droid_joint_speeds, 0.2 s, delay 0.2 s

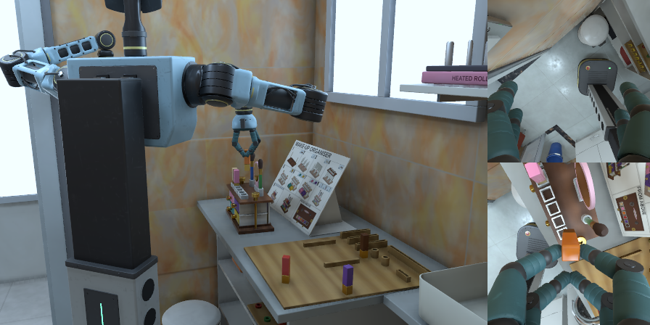R joints 69 51 -71 118 -102 100 -39, 414 -178 284, 1 -4 -100, 24 -97 4, 14, tips 18 -13 130, 19 17 131, -19 7 130, -19 -4 130. L joints 148 82 -122 122 110 -107 131, 354 336 451, 0 0 -100, 0 -100 0, 112, tips 19 66 131, 19 -66 131, -19 -66 131, -19 66 131. Torso joints 859. Base. Camera -952 -696 568, 91 35 -21, 36 -93 -1

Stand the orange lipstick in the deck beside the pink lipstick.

[-0.08, -0.28, -0.18, -0.44, -0.18, -0.25, -0.56, 1.00, 0.000, 0.000, 0.000, 0.000, 0.000, 0.000, 0.000, 0.000, 0.000, 0.000, 0.000, 0.000, 0.00, 0.01, 0.00, 0.01, 0.00, -0.01, 0.00, 0.00, 0.000, 0.000, 0.000, 0.000, 0.000, 0.000, 0.000, 0.000, 0.000, 0.000, 0.000, 0.000, 0.000, 0.000, 0.000, 0.00]
